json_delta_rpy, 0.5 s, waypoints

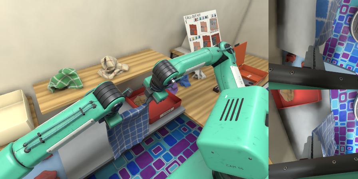R 454 -77 1134, 38 0 -92, -92 -1 -38, 2. L 452 136 1131, 37 -6 -93, -93 -1 -37, 2. Base. Camera 65 281 1605, 64 -46 -61, -59 -81 -1

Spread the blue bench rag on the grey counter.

{"right": {"position": {"x": 48.9, "y": -0.4, "z": -65.6}, "rotation": {"roll": -0.1, "pitch": -9.0, "yaw": 0.3}, "grip": 0.00}, "left": {"position": {"x": 50.9, "y": 2.1, "z": -64.7}, "rotation": {"roll": 2.5, "pitch": -9.1, "yaw": 1.1}, "grip": 0.00}, "base": {"forward": -0.1, "left": -0.1, "turn_left": 0.0}}
